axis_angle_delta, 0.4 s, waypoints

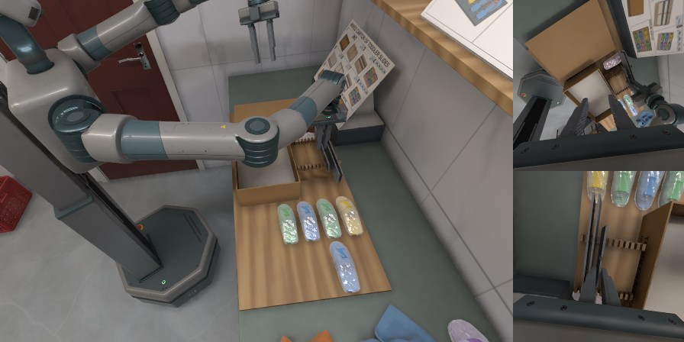R 735 -443 935, 0 0 -100, -86 51 0, 12. L 695 -164 1190, -14 -37 -92, 61 -77 21, 48. Base. Camera 169 -900 1631, 33 56 -76, 81 -58 -8

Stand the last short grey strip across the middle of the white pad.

right position: 0.0 0.0 0.0; rotation: 0.83 0.55 0.08 0.1; gripper: 0.0
left position: 0.0 0.0 0.0
base: 0.0 0.0 0.0
